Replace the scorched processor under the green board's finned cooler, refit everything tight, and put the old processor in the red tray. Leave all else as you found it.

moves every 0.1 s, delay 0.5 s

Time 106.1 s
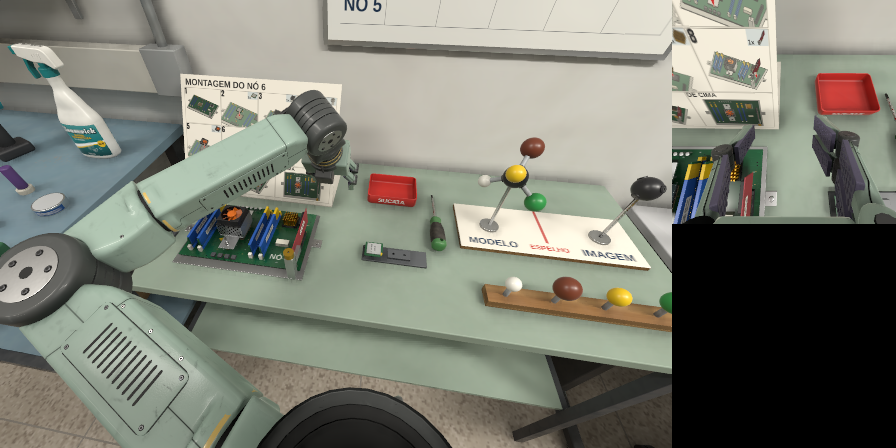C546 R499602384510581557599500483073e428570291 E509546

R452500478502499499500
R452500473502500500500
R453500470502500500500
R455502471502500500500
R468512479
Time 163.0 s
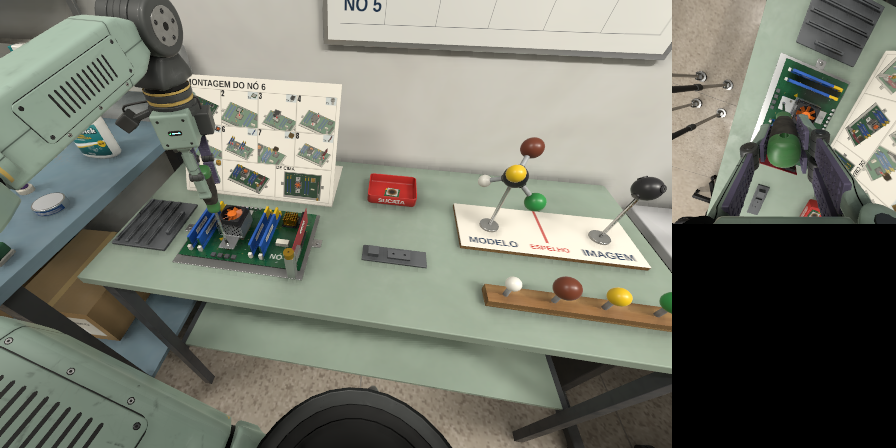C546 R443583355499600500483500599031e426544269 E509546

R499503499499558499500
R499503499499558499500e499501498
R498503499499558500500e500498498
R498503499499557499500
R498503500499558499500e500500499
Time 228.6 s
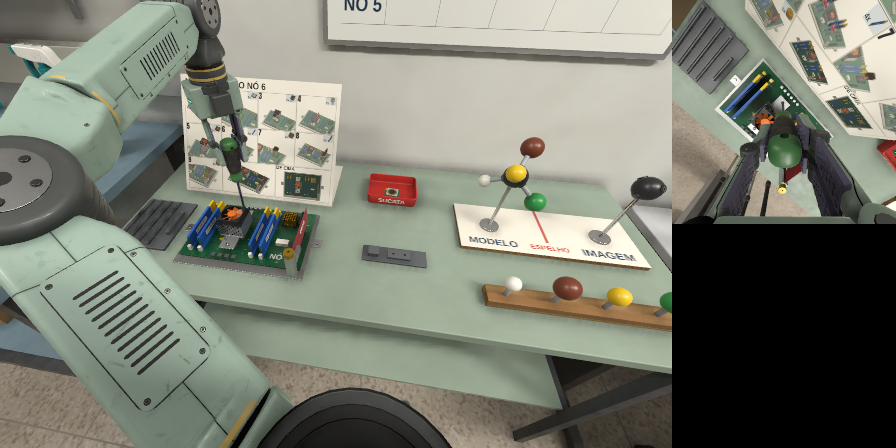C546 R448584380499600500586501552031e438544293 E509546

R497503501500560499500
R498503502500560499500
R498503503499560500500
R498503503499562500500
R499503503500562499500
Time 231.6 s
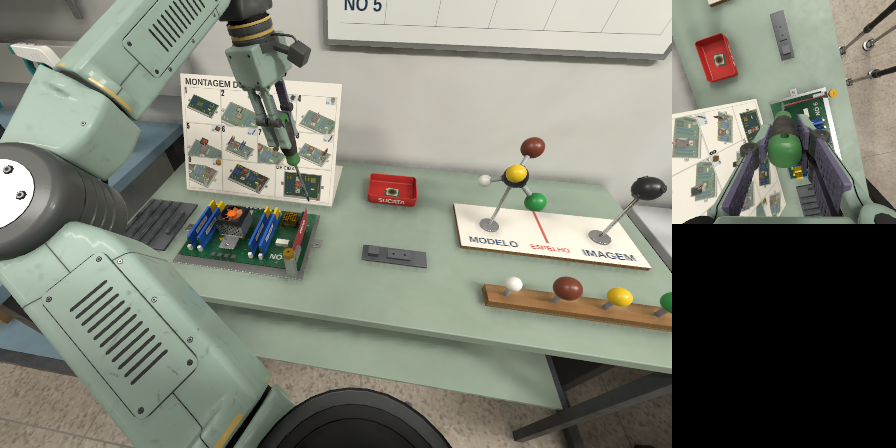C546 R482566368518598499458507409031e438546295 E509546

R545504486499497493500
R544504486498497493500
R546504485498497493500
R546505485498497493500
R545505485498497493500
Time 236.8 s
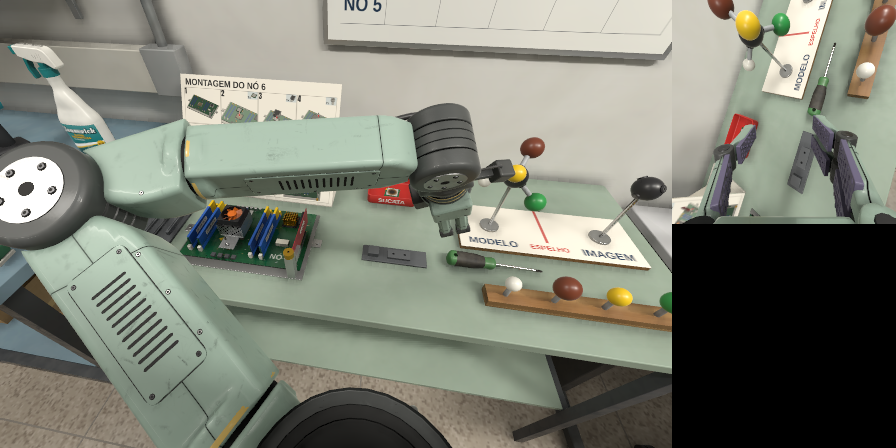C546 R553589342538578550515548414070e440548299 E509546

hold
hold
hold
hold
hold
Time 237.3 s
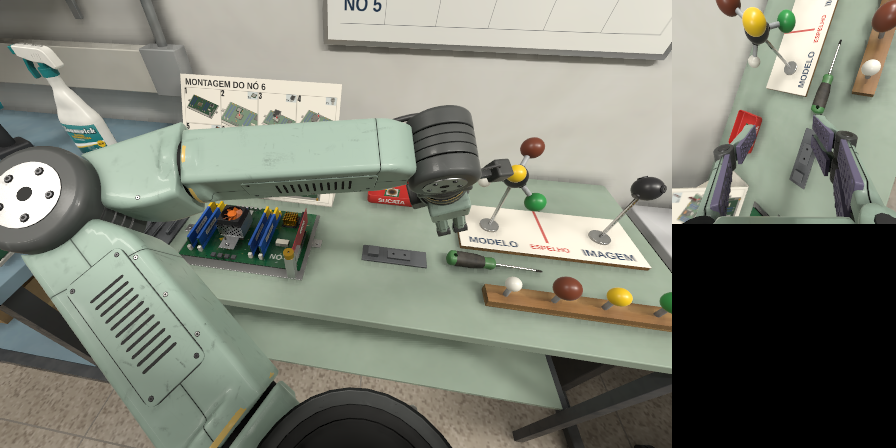C546 R552588342537577552517550415070e440549299 E509546

hold
hold
hold
hold
hold
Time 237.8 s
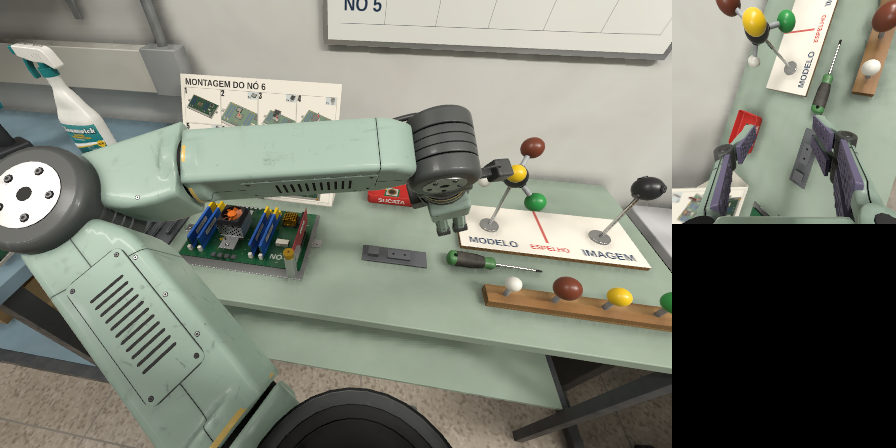C546 R552588342537577552517550415070e440549299 E509546

done
